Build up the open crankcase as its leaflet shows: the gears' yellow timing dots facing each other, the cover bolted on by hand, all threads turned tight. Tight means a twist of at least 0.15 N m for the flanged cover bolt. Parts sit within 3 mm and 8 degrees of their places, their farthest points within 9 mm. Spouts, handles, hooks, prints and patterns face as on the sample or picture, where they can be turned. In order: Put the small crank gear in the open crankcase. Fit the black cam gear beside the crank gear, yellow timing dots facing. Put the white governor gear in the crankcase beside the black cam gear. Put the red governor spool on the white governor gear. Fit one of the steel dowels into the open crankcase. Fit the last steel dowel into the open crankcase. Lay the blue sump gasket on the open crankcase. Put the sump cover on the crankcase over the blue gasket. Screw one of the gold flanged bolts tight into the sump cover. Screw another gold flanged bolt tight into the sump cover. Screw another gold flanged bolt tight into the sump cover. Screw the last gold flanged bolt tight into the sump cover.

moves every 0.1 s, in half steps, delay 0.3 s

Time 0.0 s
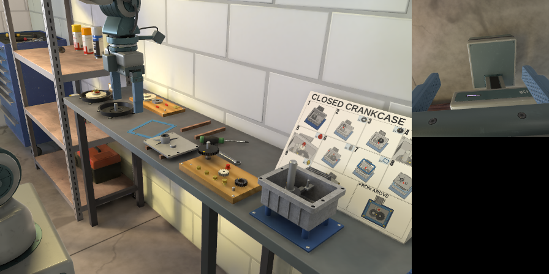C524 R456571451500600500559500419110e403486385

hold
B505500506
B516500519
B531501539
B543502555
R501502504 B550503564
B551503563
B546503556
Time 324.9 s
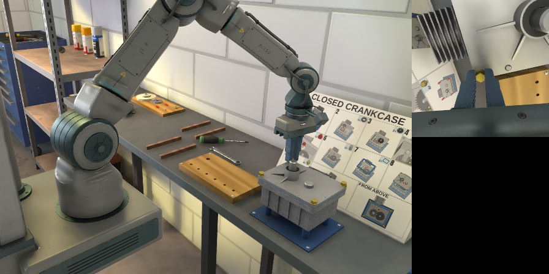C524 R564615468500600500405500468012e487513467

R500500497500610500500
R500500497500610500500
R500500497500586500500
R500500497500544500500
hold
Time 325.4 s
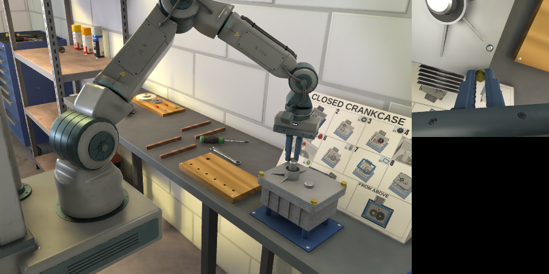C524 R564615468500600500422500563012e485518476

hold
R500500497500498500510
hold
hold
hold
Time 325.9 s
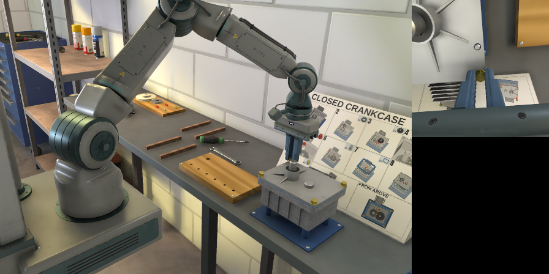C524 R564615468501600500436500577017e485519478

R498500501500492500500
R500500500500456500500
R500500500500416500500e503486479
R500500500500398500500
R498500501499394498500
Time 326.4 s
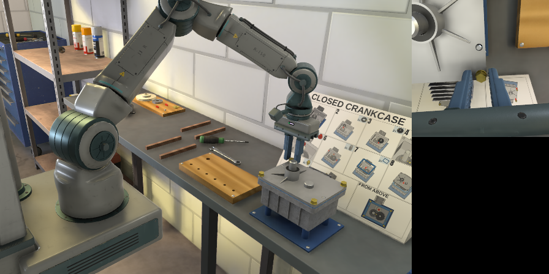C524 R564615468500600500426500568022e485518476

R500498500499392498500
R499498498500392500500
R500500500500392500500
R500500500498392501500
R500500500498394501500
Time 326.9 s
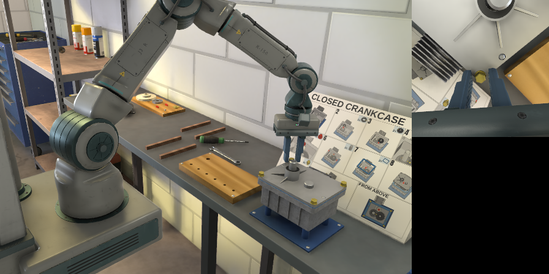C524 R564615468501600500402501478022e487513468

R500500500500394500500
R500500500500392500500
R500498500500392500500
R500500500500394500500
R500500500500394500500
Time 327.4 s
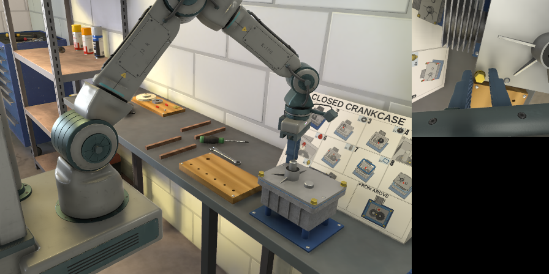C524 R564615468501600500464500407022e489510459

R500500500500392500500
R500500500500400500500
R500500500500436500500
hold
hold
